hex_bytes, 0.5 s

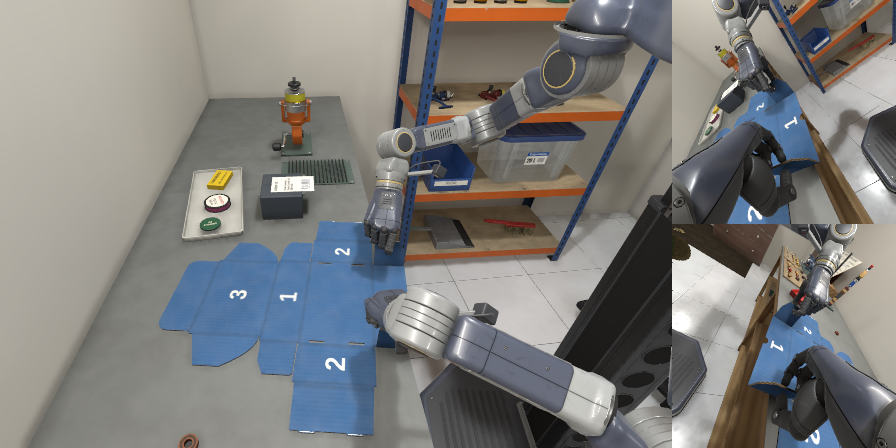R 122 570 640, -1 100 -5, -23 -5 -97, 5, tips 17 30 107, 20 56 107, 7 45 63, -10 41 56, -22 42 51. L 110 570 410, 0 100 5, 12 5 -99, 5, tips 17 -31 106, 19 -55 107, 6 -45 63, -10 -42 56, -22 -42 51. Base. Camera 616, 1 61 79, 100 -1 0

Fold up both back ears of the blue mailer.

800800800800800800B677FA7837F87E38B78008007F48678017FD84C8047DC8697FD7FC7FC800800800B6A7ED8718027EC7468018008088618027F9862809815831800800800
